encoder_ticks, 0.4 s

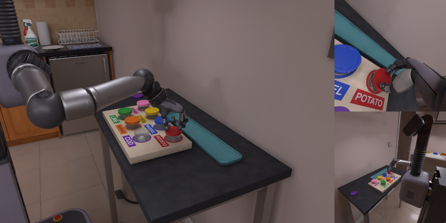R joints 136 100 45 112 58 66 -135, 447 -426 932, 0 0 -100, 90 -43 0, 29, tips 13 18 104, 20 60 105, 6 60 105, -8 34 56. Torso joints 756. Base. Camera -11 -1090 1336, 50 77 -40, 83 -55 -2
3595,3188,2565,3318,2712,2795,509,29,13,18,104,20,60,105,6,60,105,-8,34,56,756,0,0,2048

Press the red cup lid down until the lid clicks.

3589,3187,2555,3317,2704,2782,517,30,13,18,105,20,61,105,5,61,106,-8,34,55,756,0,0,2048
